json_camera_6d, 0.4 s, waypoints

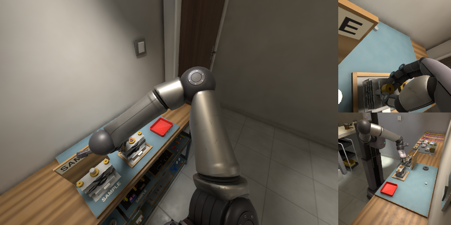R -201 149 525, 1 74 67, -11 -66 74, 12, tips 13 27 104, 20 52 105, 6 51 105, -8 36 47. Base. Camera 584, 0 -74 -67
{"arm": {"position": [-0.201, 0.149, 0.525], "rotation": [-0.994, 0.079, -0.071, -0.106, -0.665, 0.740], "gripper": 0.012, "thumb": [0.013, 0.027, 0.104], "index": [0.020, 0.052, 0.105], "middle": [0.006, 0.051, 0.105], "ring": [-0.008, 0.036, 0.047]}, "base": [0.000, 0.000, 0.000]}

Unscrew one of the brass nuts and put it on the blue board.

{"arm": {"position": [-0.201, 0.150, 0.526], "rotation": [-0.532, 0.572, -0.624, -0.846, -0.350, 0.401], "gripper": 0.000, "thumb": [0.013, 0.036, 0.102], "index": [0.019, 0.048, 0.103], "middle": [0.005, 0.047, 0.104], "ring": [-0.008, 0.037, 0.046]}, "base": [0.000, 0.000, 0.000]}
